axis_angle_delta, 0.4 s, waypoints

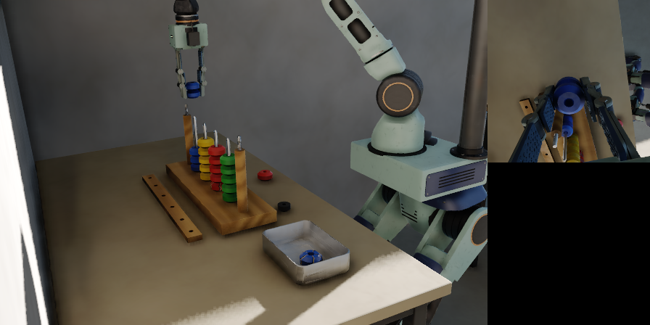R 449 -388 217, 0 -2 -100, -100 1 0, 39. Base. Camera 892 929 484, -39 -86 -34, -90 43 -5

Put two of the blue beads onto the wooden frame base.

position: 5.1 15.0 1.9; rotation: 0.93 -0.35 -0.09 0.5; gripper: 3.4
base: 0.0 0.0 0.0
